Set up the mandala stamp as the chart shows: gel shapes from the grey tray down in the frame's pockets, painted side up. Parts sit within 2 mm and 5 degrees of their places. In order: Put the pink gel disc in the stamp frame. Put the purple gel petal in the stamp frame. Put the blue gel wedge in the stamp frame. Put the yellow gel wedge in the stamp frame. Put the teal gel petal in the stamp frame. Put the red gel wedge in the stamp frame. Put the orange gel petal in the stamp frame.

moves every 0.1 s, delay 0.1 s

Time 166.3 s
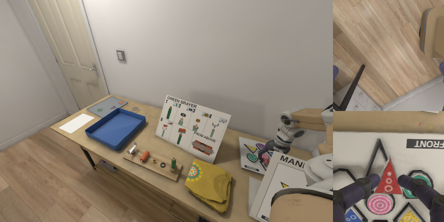C536 R636656349499600500408499539021t500481646i500519646e617554308 L351586176500600500587500550126t500575646i500426647e383502218 E470535

Rt500507498i500490497
R500498499501500499500t500504498i500494498
Rt500503499i500495499
hold
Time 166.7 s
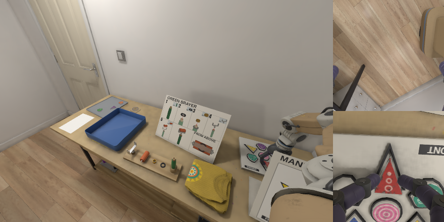C536 R638659348500600500407500537022t500481646i500520646e617555308 L351586176500600500587500550126t500575646i500426647e384502218 E470535

R500499499t500504499
R500501499
R500504498
R500504498
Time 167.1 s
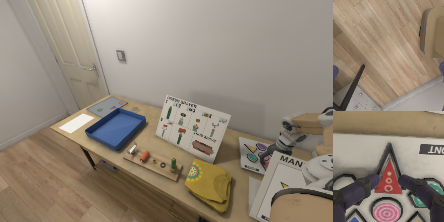C536 R638659348500600500407500537023t500481646i500520647e617555308 L351586176500600500587500550126t500575646i500426647e384502218 E470535

R500503499
hold
hold
hold
